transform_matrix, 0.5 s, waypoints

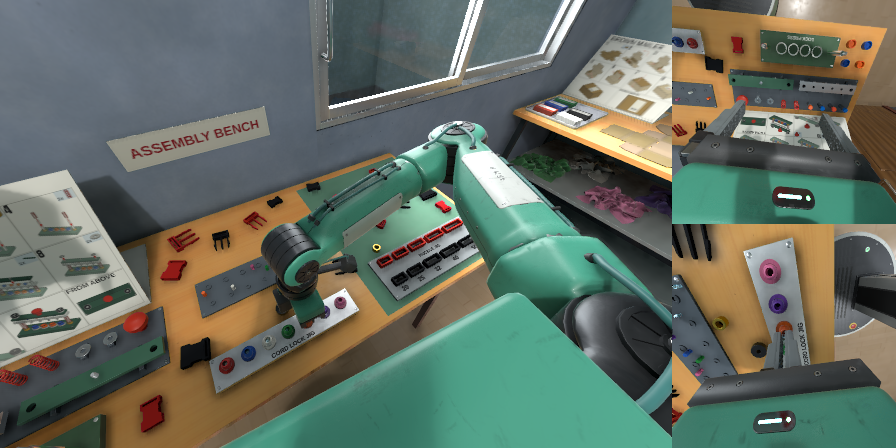R 354 -68 53, -1 -1 -100, -100 -6 1, 5. L 386 401 286, -1 0 -100, 0 100 0, 110. Base. Camera 126 -32 570, 61 -28 -74, -42 -91 0
right matrix: 0.059 -0.998 -0.008 0.354 -0.998 -0.059 -0.005 -0.068 0.005 0.008 -1.000 0.053; gripper: 0.005
left matrix: -1.000 0.001 -0.008 0.386 0.001 1.000 -0.003 0.401 0.008 -0.003 -1.000 0.286; gripper: 0.110
base: 0.000 0.000 0.000

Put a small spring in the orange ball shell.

right matrix: 0.055 -0.998 0.000 0.353 -0.998 -0.055 -0.002 -0.068 0.002 0.000 -1.000 0.041; gripper: 0.006
left matrix: -1.000 -0.001 -0.001 0.386 -0.001 1.000 0.001 0.401 0.001 0.001 -1.000 0.286
